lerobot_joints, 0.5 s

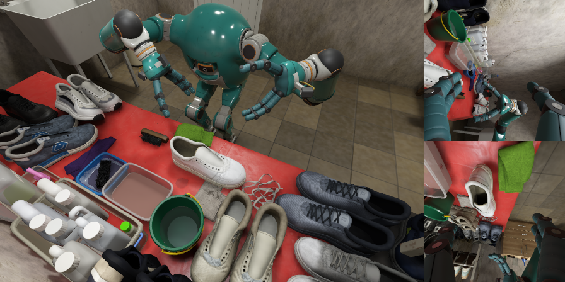R joints 135 34 -55 72 99 -80 -117, 580 150 218, 9 59 -80, -98 -8 -17, 126, tips 0 -75 146, 12 74 147, -12 74 147. L joints 46 75 43 105 -71 62 -27, 571 364 307, 75 -66 -12, -1 -18 98, 114, tips 0 66 146, 12 -65 147, -12 -65 147. Torso joints 205. Camera 956 469 611, -55 -30 -78, -46 89 -2
{"right_j1.pos": 135.4, "right_j2.pos": 33.9, "right_j3.pos": -54.6, "right_j4.pos": 71.6, "right_j5.pos": 98.9, "right_j6.pos": -79.7, "right_j7.pos": -117.1, "right_grip.pos": 100, "right_thumb_x.pos": 0.0, "right_thumb_y.pos": -74.8, "right_thumb_z.pos": 145.7, "right_index_x.pos": 11.5, "right_index_y.pos": 73.7, "right_index_z.pos": 146.8, "right_middle_x.pos": -11.5, "right_middle_y.pos": 73.8, "right_middle_z.pos": 146.6, "left_j1.pos": 45.6, "left_j2.pos": 75.1, "left_j3.pos": 42.7, "left_j4.pos": 104.6, "left_j5.pos": -71.4, "left_j6.pos": 61.6, "left_j7.pos": -26.9, "left_grip.pos": 91, "left_thumb_x.pos": 0.0, "left_thumb_y.pos": 66.4, "left_thumb_z.pos": 145.7, "left_index_x.pos": 11.5, "left_index_y.pos": -65.0, "left_index_z.pos": 147.0, "left_middle_x.pos": -11.5, "left_middle_y.pos": -65.1, "left_middle_z.pos": 146.6, "t1.pos": 204.8}

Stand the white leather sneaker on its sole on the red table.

{"right_j1.pos": 135.5, "right_j2.pos": 34.7, "right_j3.pos": -54.0, "right_j4.pos": 73.1, "right_j5.pos": 99.5, "right_j6.pos": -80.4, "right_j7.pos": -116.2, "right_grip.pos": 100, "right_thumb_x.pos": 0.0, "right_thumb_y.pos": -74.8, "right_thumb_z.pos": 145.7, "right_index_x.pos": 11.5, "right_index_y.pos": 72.6, "right_index_z.pos": 146.8, "right_middle_x.pos": -11.5, "right_middle_y.pos": 73.2, "right_middle_z.pos": 146.2, "left_j1.pos": 45.6, "left_j2.pos": 75.1, "left_j3.pos": 42.7, "left_j4.pos": 104.6, "left_j5.pos": -71.4, "left_j6.pos": 61.6, "left_j7.pos": -26.9, "left_grip.pos": 91, "left_thumb_x.pos": 0.0, "left_thumb_y.pos": 67.1, "left_thumb_z.pos": 145.8, "left_index_x.pos": 11.5, "left_index_y.pos": -65.4, "left_index_z.pos": 146.9, "left_middle_x.pos": -11.5, "left_middle_y.pos": -65.1, "left_middle_z.pos": 146.4, "t1.pos": 204.7}
